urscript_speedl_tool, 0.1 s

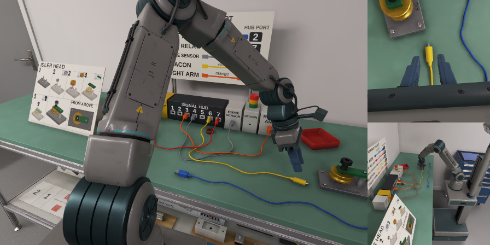R 323 401 499, 36 91 -21, -53 1 -85, 29. Base. Camera 468, -1 46 89, 100 2 0

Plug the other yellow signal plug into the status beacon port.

speedl(in_tool([-0.018, 0.001, 0.111, 0.00, 0.00, 0.00]), a=5)
rq_move(189)
set_base([0.000, 0.000, 0.00])
